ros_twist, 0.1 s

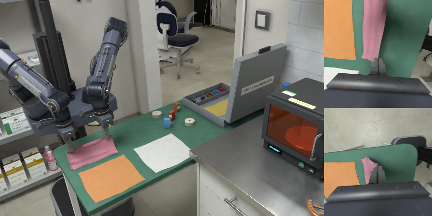R 458 -136 67, 0 0 -100, -100 0 0, 2. L 463 26 68, 0 0 -100, -100 0 0, 2. Base. Camera 1559 -324 804, -75 45 -48, 54 84 -6

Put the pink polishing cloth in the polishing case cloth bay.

right_twist: {linear: {x: 0.037, y: 0.000, z: 0.108}, angular: {x: 0.00, y: 0.00, z: 0.00}}
right_gripper: {position: 0.000}
left_twist: {linear: {x: 0.037, y: 0.000, z: 0.108}, angular: {x: 0.00, y: 0.00, z: 0.00}}
left_gripper: {position: 0.000}
cmd_vel: {linear: {x: 0.000, y: 0.000}, angular: {z: 0.00}}
